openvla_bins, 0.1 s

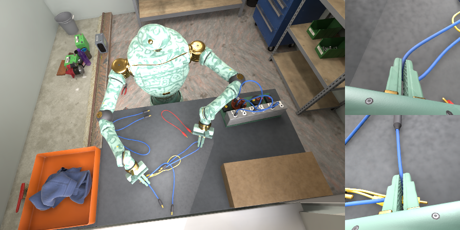R -142 377 957, 50 76 42, -73 63 -27, 5. L 163 175 1014, -11 88 45, -96 -22 18, 5. Base. Camera 1028, -7 -45 -89

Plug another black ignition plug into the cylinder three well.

127 127 127 128 128 128 0 128 128 128 128 128 128 0 128 128 128
